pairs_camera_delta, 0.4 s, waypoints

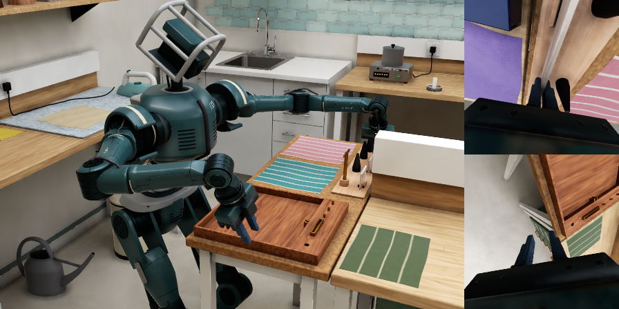R 44 190 1268, 35 74 58, 51 -67 55, 30. L 553 -7 1990, 12 80 59, -90 -15 40, 5. Base. Camera 1642, 0 -93 -36

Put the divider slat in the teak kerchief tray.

R: position x=+0 y=+0 z=+0 rotation rx=-0.1 ry=+0.0 rz=+0.1 | L: position x=-14 y=-63 z=-29 rotation rx=-0.1 ry=+0.3 rz=+0.3 grip=-5 | base forward=+0 left=+0 turn_left=+0.0
